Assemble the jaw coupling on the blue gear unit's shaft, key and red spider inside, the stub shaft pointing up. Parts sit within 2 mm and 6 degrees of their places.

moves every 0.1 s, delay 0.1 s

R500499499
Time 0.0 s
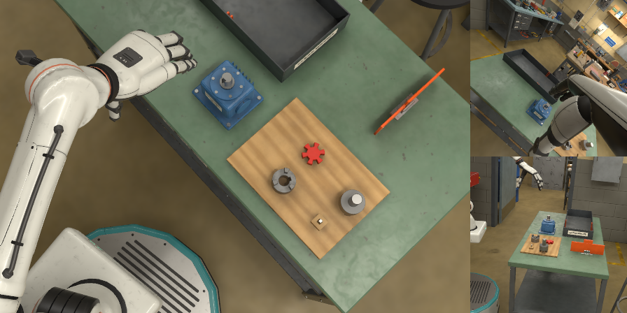C577 R452743341501600500560500580137t521485675i530648677m506649678r482650673l460647646e410689213

Ri499500500m500498500
Ri497500500m500473498r500485502l500497502
Ri494500500m501437479r501441491l502469509
Ri493500499m502423446r502416458l509424494
Rm503445439r503430424l510414454
Rm502477457r501468434l506445436
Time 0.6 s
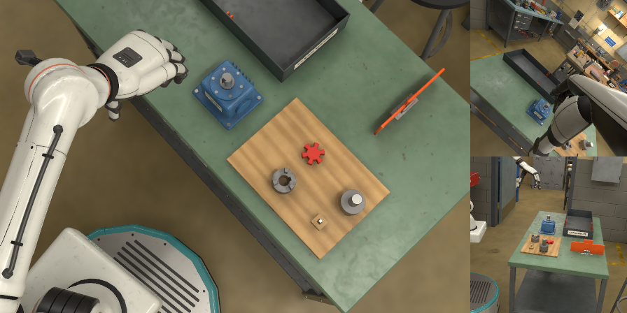C577 R452742341501600500560500580104t521484675i523646677m507573640r484573647l466588650e410689213

Rm501495484r501494466l501486451
Rm500498491r501500492l501501482
Rm500500493r501500497l501500496
R504501497500501501500l501500497
R508503494i500501500l500501495
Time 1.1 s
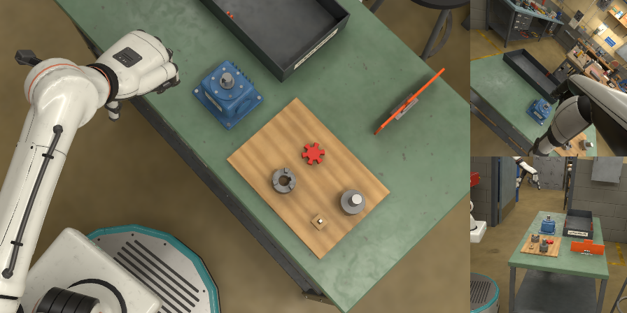C577 R452743341501600500560500580097t521484675i522643678m509562606r486557595l470554590e410689213

R515506488501503502500t500506501i500496500
R522509481502506504500t500511501i500490500
R530512474503509506500t500513501i500488500l501500499
R537515468504511507500t500513500i500489499
R543518462505514508500t499512500i499488500
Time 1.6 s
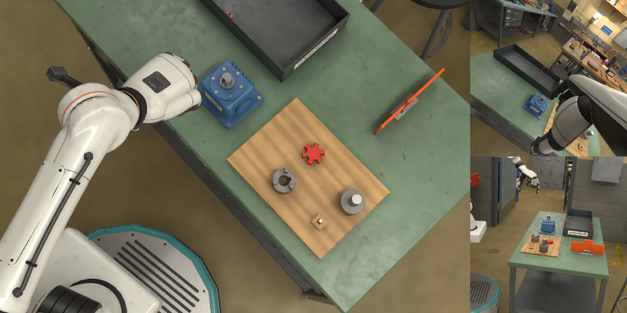C577 R463748332493600504569502573079t522497677i522631678m509562605r486557594l470555585e406690210

R546520459506516508500t499512500i499488500
R547521457508518508500t500513500i500487500
R544521459509518507500t500512500i500488500
R541520462510517505500t500511500i500488500
R539520465510516504500t500510500i500488500
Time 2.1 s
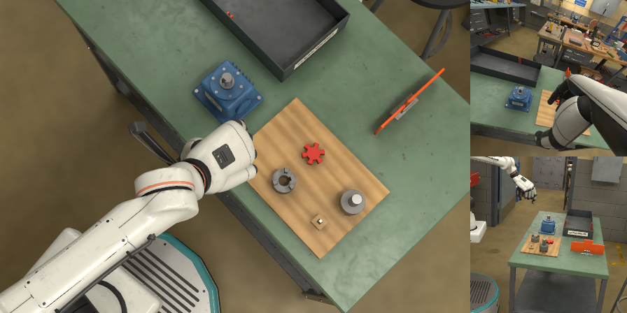C577 R487759311480595524587506550050t521516677i521612678m509562605r486557594l470555585e394692210

R536518468511515502500t500510500i500488500
R533516472511515500500t500510500i500488500
R530514476510514498500t500510500i500488500
R528514478509514497500t500510500i500488500
R526513479508515496500t501511500i500495500
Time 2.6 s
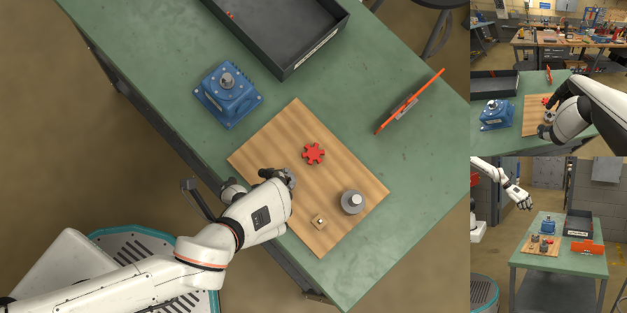C577 R506767297487587548597500526025t521532677i522594678m509562605r486557594l470555585e389692218

R524513480508515495500t500511500i500494500
R523513481507515495500t500510500
R523513482505516495500t500504499i501490498m500500499r500501499l500500499
R522513483504517496500t500501500i500499500m500500501r500501500l501500500
R521514484503517497500t500501499i500499499m500500501l501500500
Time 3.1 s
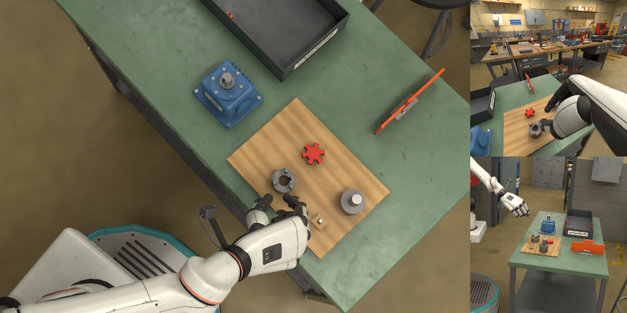C577 R520773287508579561600491498006t521545676i523583677m509562605r486557593l470555584e389692221

R520517484503518498500t501510498i501493498m500500498r500500498l500500498
R518518485502518499500t500501500i500502500m500500499r500500501l500500501
R516520486501519501500t500501500i500499500r500499500l500500499
R514522487501520503500t499496502i499507502m500500502r500500502l500500501
R510525489501521504500m500500501
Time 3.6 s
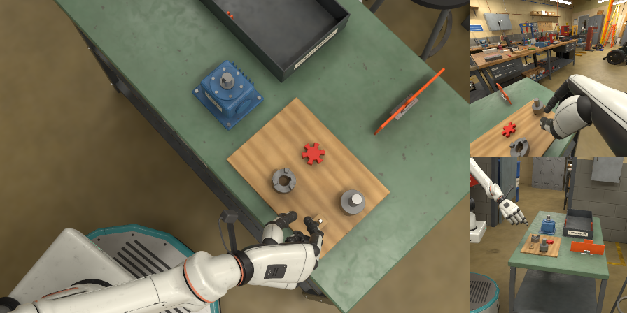C577 R532782278529576559593493464003t522548676i523582677m509562605r486557593l470555584e394690222

R505527490501522504500
R502527494500520504500
R501527497500519503500
R501527500500517502500
R502523503500513501500
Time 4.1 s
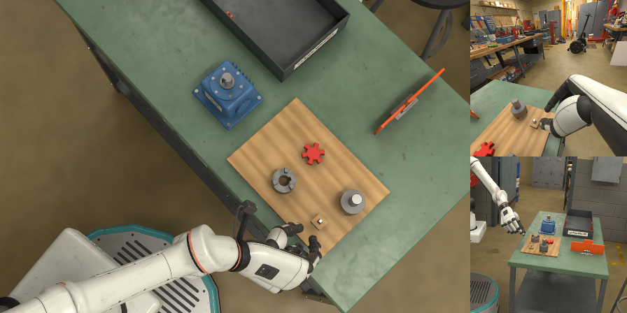C577 R535797272544577547573500431007t521546677i522586678m509562606r486557594l469555585e406688224

R503519504500510500500
R502516504500508499500
R501511503500505499500
R500507502500503499500
R500503501
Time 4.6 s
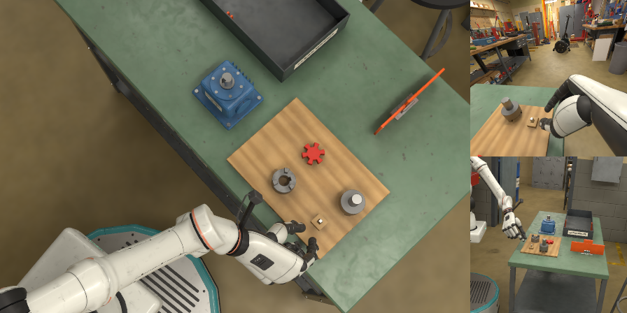C577 R537806273551576539561500421007t521546677i522586678m509562606r486557594l469555585e419688231

hold
hold
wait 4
R502502501
R504504503
R507507507
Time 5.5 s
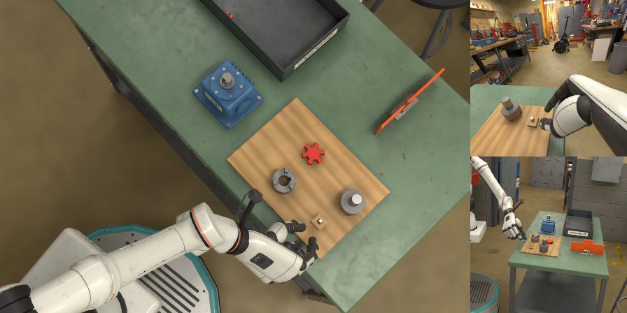C577 R537806274551576539561500420007t521546677i522586678m509562606r486557594l469555585e420688232

R509509510500499500500
R512511511
R513511511500499500500
R512510510
R510507508
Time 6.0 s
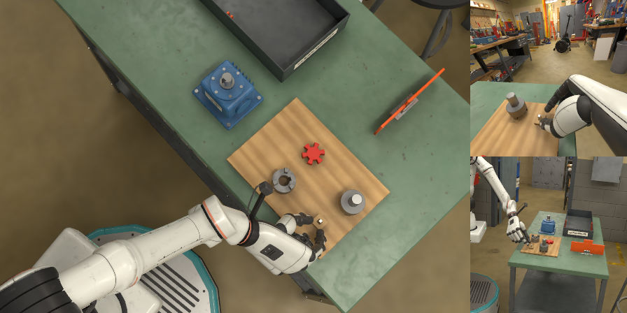C577 R543812279551577540561500421007t521546677i522586678m509562606r486557594l469555585e430690238

R507504505
R504502503
R501501501
hold
hold
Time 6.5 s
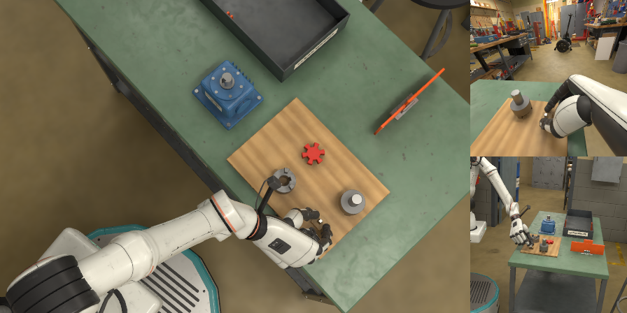C577 R546815282551577540562500421007t521546677i522586678m509562606r486557594l469555585e434692242

Rt500505500i500497500
Rt500507500i500495500
Rt500507500i500495500
Rt500506500i500494500
Rt500506499i501494500
Rt500502499i500498499
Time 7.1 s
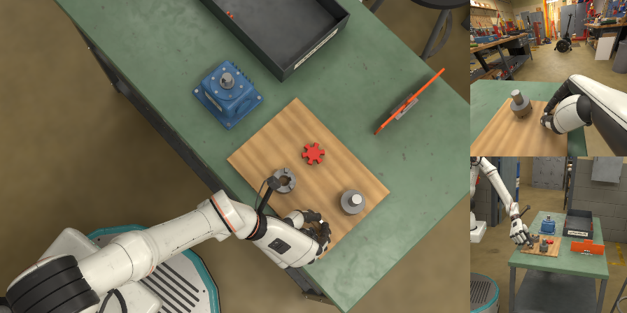C577 R546815282551577540562500421000t521553677i523581679m509562606r486557594l469555585e434692242

Rt501509497i501493497m500500498r500500498l501500499
Rt501515495i502487495m500499495r500500496l501501496
Rt502520493i503482493r500500496
Rt502519493m500500495r500500496l501501496
Rm500500495r500500496l501501497
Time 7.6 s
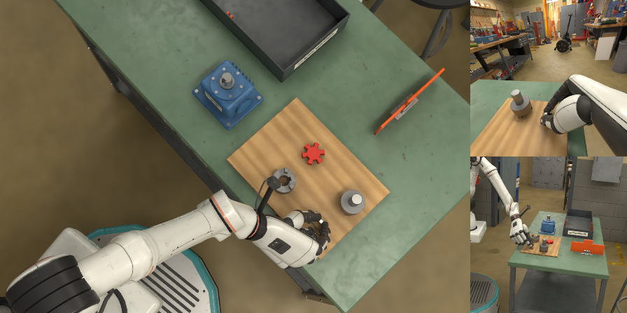C577 R546815282551577540562500421000t521554677i523580678m509561602r486557591l470556581e434692242

Rr500500496l501501497
Rm500500496r500501496l500501497
Rm500500496r500501496l500501497
hold
Rm500500496r499501496l500501497
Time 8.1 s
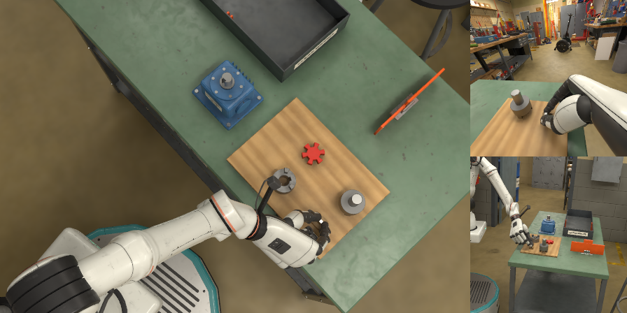C577 R546815282551577540562500421000t521553677i523580678m509562595r486558585l470558576e434692242

hold
Rm500501496r499501497l500501497
Rr500502498
hold
hold
R499495499
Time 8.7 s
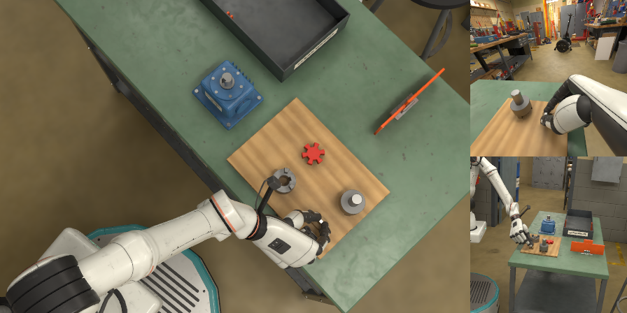C577 R546815282551577540562500421000t521553677i523580678m509563590r486560580l469559572e434692242

R499491499
R499484499
R500479500
R500469501500500499500
R498461502500500498500
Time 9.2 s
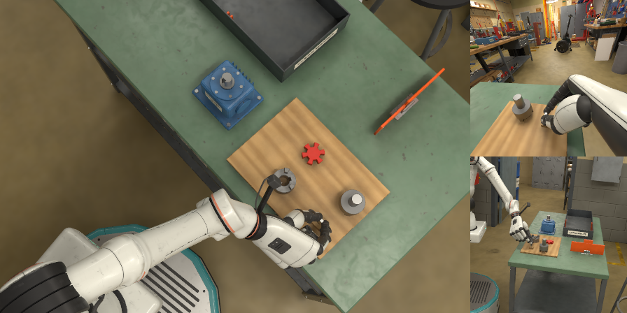C577 R546809282551576540562500421000t521555676i523578678m509563590r486560580l469559572e430690239

R493455506501500496500
R487452513502500495500
R479457521501501496500
R472464530
R466476538500501501500
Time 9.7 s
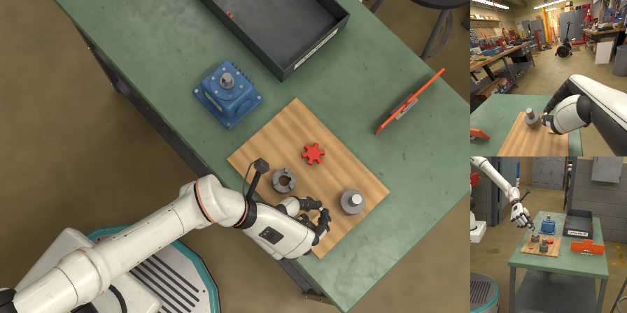C577 R541785287556572540561497420000t521555676i523578678m509563590r486560580l469559572e416688229

R462486543
R461495544500499502500
R460499545501498503500
R459500546501498503500
R459500545500499503500
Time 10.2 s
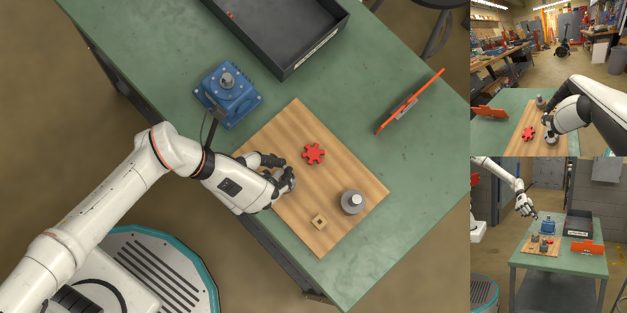C577 R520778309555573540560499420000t521555676i523578678m509563590r486560580l469559572e415688230

R459501545500499503500
R459501545501498503500
R459501546
R461501544500499502500
R464502541500499502500
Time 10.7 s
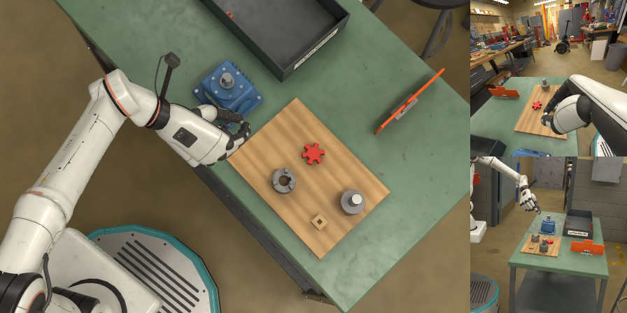C577 R497778334552575540560501420000t521555676i523578678m509563590r486560580l469559572e417689242

R469503538
R478505530501498501500
R485506523
R492506515
R497505509
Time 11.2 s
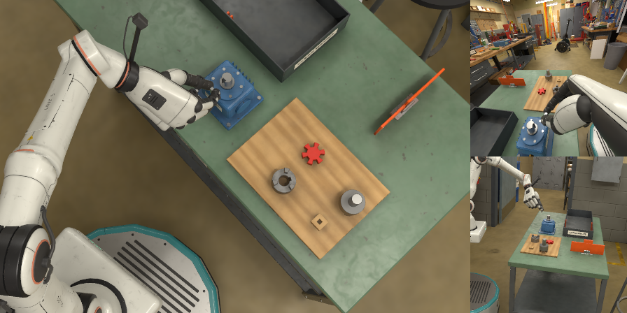C577 R482780352551576540561502421000t521555676i523578678m509563590r486560580l469559572e417693256

R500502504
R501500501
hold
hold
hold
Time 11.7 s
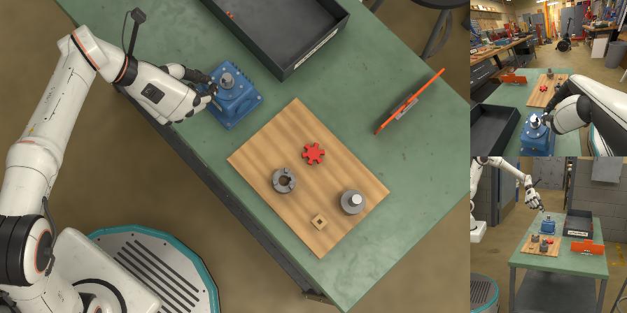C577 R482781355550576541561502421000t521555676i523578678m509563590r486560580l469559572e417694259

hold
hold
R501499498
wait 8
R504500502
R509500506501500501500
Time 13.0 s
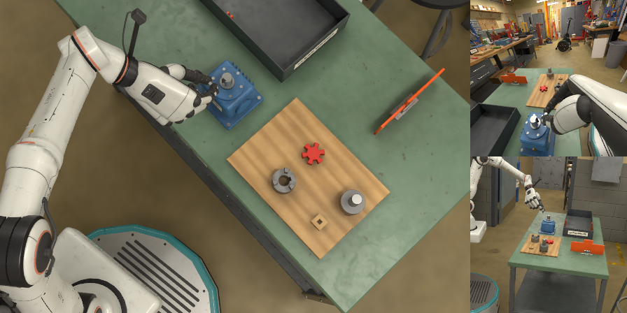C577 R482781355550576541561502421000t521555676i523578678m509563590r486560580l469559572e417694259

R513502509
R514503509501500501500
R511504507501499501500
R507503504
R503502501501500500500
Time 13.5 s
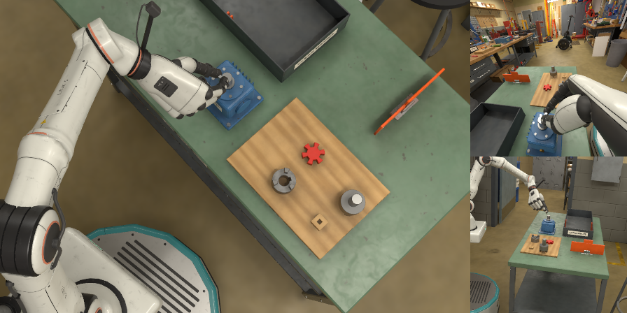C577 R488783360548577542561504421000t521555676i523578678m509563590r486560580l469559572e419695263

hold
hold
hold
hold
R500500499
R501502499
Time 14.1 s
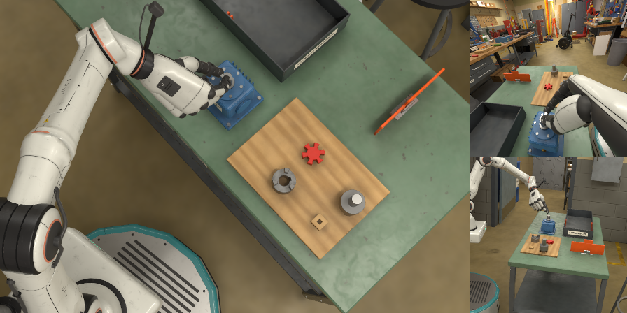C577 R488784360549576542561505421000t521555676i523578678m509563590r486560580l469559572e419696264

R501504499
R500505498
R500504498
R500504499
R500504499
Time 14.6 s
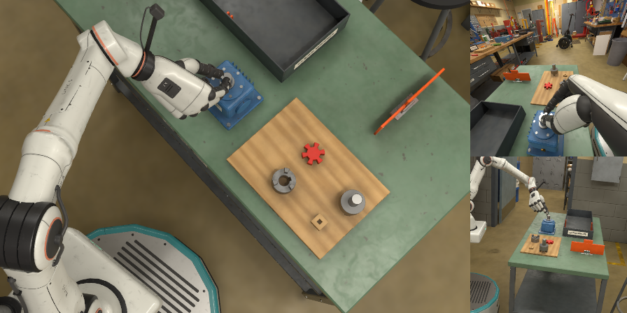C577 R489786360549576543562505421000t521555676i523578678m509563590r486560580l469559572e419696264

R500504499
R500504498
R500504498
R500503499
hold
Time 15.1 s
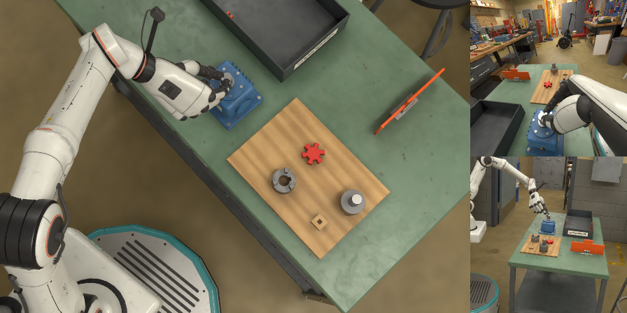C577 R488789360549576543561505421000t521555676i523578678m509563590r486560580l469559572e419697265

hold
R501500499t501513496i502488496m500501499r500501500
R501499499t501504499i501496499m500501500
Rt500499500i500501500m500499500r500499500
Rt500499500i500501500m500499500r500499500
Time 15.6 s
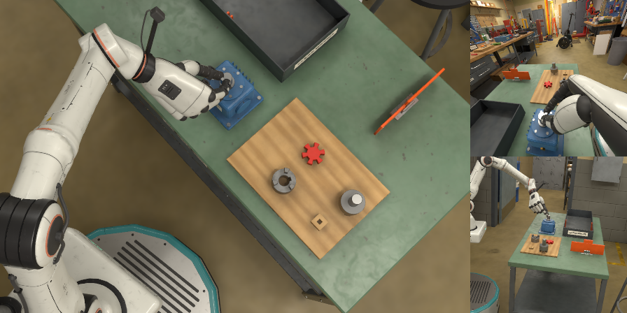C577 R488789360549576543562505421000t521554677i523579678m509564589r486560580l469559572e419697265

Rt500498500i499502500
Rt500498500i499502500
Rt500496500i499504500
Ri499504499
Rt501497499
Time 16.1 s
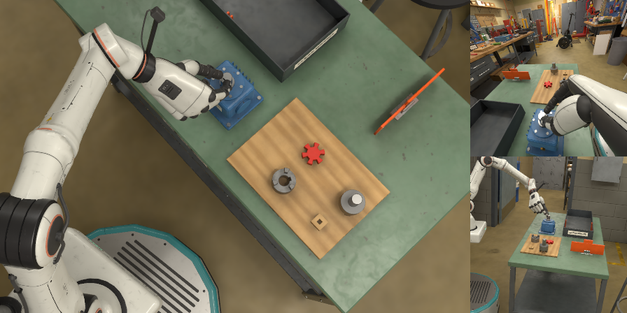C577 R489789360549576542561505421000t520551677i523581678m509563589r486559580l469559572e419697265

R500498498t501498500i500502500m500500501r500500501l500500501
R500494497m500499507r500497504l500499502
R500489494i500501501m500499506r500498509l501497508
R505486487t500499500m499499511r500499507l501498505
R511485479500499500500r500500504l501498507
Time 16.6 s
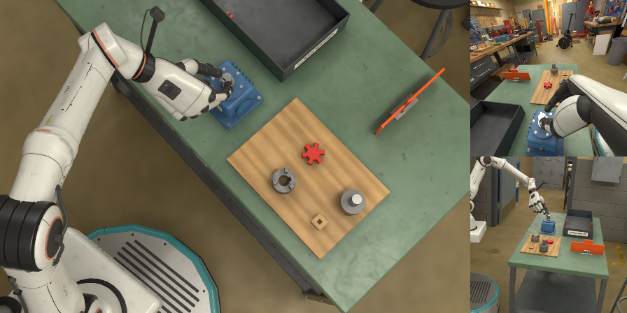C577 R489787360549576543562505421005t521547677i522586678m509562594r486557584l469558575e419696264

R516488476500494500500i499500500m500500507r500500503l501499506
R518491475500489500500t500498500i499503500
R518494476500485500500t500492500i499508500m500501503r499500503
R517496479500483500500t500487500i499513500r499500503l500500501
R516497481500483499500t500483500i499517500r500500503
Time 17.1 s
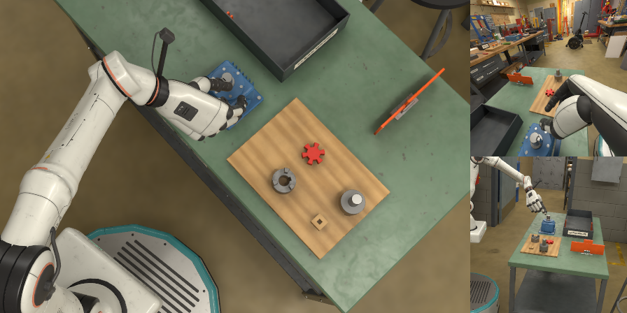C577 R496781348542576549573505432010t521544677i522588678m509562604r486557591l470556584e419690247

R515498482500483499500t501483500i500518500m500500501r500500502
R514499483499484499500t500488500
R514499483500485498500
R514499484500486498500t500498500
R514499484500486498500
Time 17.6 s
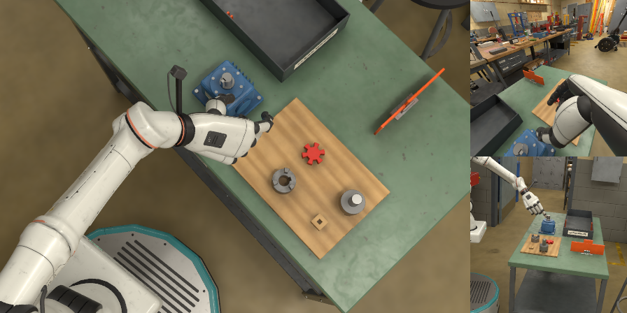C577 R504781340526576560591502458042t521523677i522610678m509562606r486557593l470556584e415688230

R513499485500486497500
R513500485501487497500
R513500486501487497500
R512499487501488497500
R512499488500488497500
